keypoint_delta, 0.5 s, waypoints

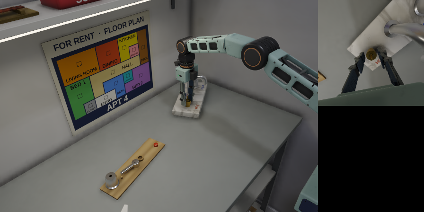R 98 687 1032, 1 100 0, 71 -1 71, 43. Base. Camera 757, -4 57 82, 100 6 0

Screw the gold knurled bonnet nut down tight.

R501499497563500486434502516 B500500500
